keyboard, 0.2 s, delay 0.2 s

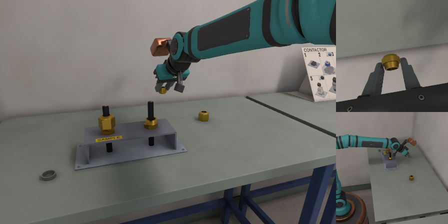R -18 207 816, -34 70 63, -88 0 -48, 32. Camera 350, 0 35 94, 100 -1 0

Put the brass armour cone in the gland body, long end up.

> a7 r16 s44 q2 x32
